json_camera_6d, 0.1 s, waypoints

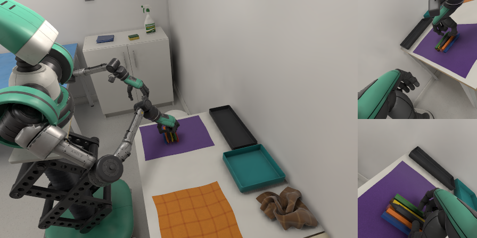R -49 67 1142, 5 78 63, 97 -19 16, 13, tips 17 27 106, 18 67 108, 7 44 74, -10 40 66, -22 39 59. L -227 -115 1279, 5 77 63, -99 -3 11, 61, tips 15 -9 125, 21 -84 125, 4 -85 125, -12 -85 122, -28 -87 109. Base. Camera 802, -5 -78 -63
{"right": {"position": [-0.049, 0.067, 1.142], "rotation": [-0.246, -0.599, 0.763, 0.968, -0.194, 0.159], "gripper": 0.013, "thumb": [0.017, 0.027, 0.106], "index": [0.018, 0.067, 0.108], "middle": [0.007, 0.044, 0.074], "ring": [-0.010, 0.040, 0.066], "little": [-0.022, 0.039, 0.059]}, "left": {"position": [-0.227, -0.115, 1.279], "rotation": [-0.103, 0.635, -0.766, -0.993, -0.026, 0.112], "gripper": 0.061, "thumb": [0.015, -0.009, 0.125], "index": [0.021, -0.084, 0.125], "middle": [0.004, -0.085, 0.125], "ring": [-0.012, -0.085, 0.122], "little": [-0.028, -0.087, 0.109]}, "base": [0.000, 0.000, 0.000]}

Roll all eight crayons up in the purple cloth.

{"right": {"position": [-0.053, 0.063, 1.125], "rotation": [-0.253, -0.594, 0.764, 0.966, -0.197, 0.167], "gripper": 0.018, "thumb": [0.017, 0.022, 0.107], "index": [0.017, 0.072, 0.108], "middle": [0.007, 0.044, 0.074], "ring": [-0.010, 0.040, 0.066], "little": [-0.021, 0.039, 0.060]}, "left": {"position": [-0.228, -0.114, 1.279], "rotation": [-0.103, 0.635, -0.766, -0.993, -0.026, 0.112], "gripper": 0.060, "thumb": [0.015, -0.009, 0.125], "index": [0.021, -0.084, 0.125], "middle": [0.004, -0.084, 0.125], "ring": [-0.013, -0.085, 0.122], "little": [-0.028, -0.087, 0.109]}, "base": [0.000, 0.000, 0.000]}
